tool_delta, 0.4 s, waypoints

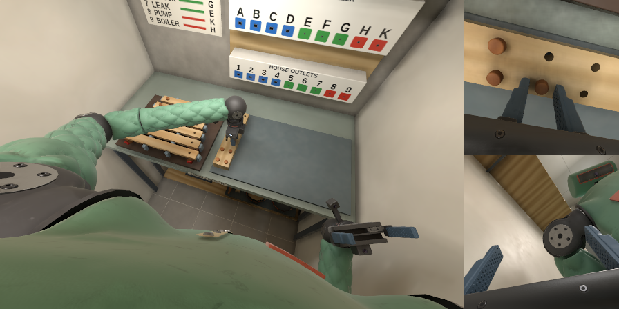R 302 411 57, -11 -98 -17, -99 12 -8, 110. L 11 717 521, 0 100 0, 32 0 95, 32. Base. Camera 1631, 0 85 52, 100 0 0

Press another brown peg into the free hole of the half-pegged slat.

R500500500500500500500 L500500500500500500468 B500500500
